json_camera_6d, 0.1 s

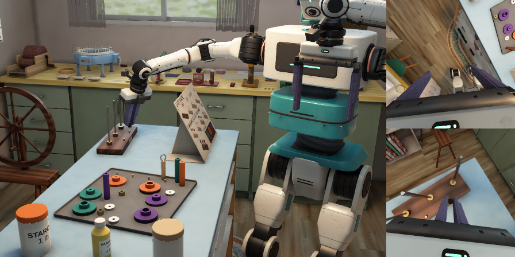R -271 -28 1916, -27 79 55, 73 -21 65, 16. L 327 -47 1138, -1 95 32, -81 -20 55, 128. Base. Camera 1419, 1 -95 -32
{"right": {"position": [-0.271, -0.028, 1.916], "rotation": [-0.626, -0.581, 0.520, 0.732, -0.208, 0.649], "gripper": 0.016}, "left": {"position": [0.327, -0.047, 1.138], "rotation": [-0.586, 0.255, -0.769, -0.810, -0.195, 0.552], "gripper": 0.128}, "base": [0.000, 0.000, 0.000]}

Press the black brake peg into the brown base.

{"right": {"position": [-0.271, -0.025, 1.917], "rotation": [-0.628, -0.579, 0.520, 0.731, -0.208, 0.650], "gripper": 0.000}, "left": {"position": [0.327, -0.047, 1.138], "rotation": [-0.586, 0.255, -0.769, -0.810, -0.195, 0.552], "gripper": 0.128}, "base": [0.000, 0.000, 0.000]}
